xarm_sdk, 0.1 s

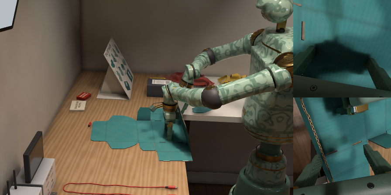R 461 -125 84, 35 2 -94, 93 10 35, 80. L 491 8 15, 0 0 -100, 10 -100 0, 100. Base. Camera 566 1711 874, 2 -93 -37, -100 -4 4
right.set_servo_cartesian([461.2, -125.4, 84.3, 159.2, 0.7, 95.7])
right.set_gripper_position(620)
left.set_servo_cartesian([490.9, 8.4, 14.8, -179.9, 0.0, 5.5])
left.set_gripper_position(775)
base.move(0.0, 0.0, 0.0)

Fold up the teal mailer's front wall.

right.set_servo_cartesian([483.8, -124.2, 75.6, 158.7, 0.6, 95.5])
right.set_gripper_position(592)
left.set_servo_cartesian([490.0, 9.5, 3.0, -179.0, 0.4, 5.0])
left.set_gripper_position(780)
base.move(-0.1, 0.0, 0.0)
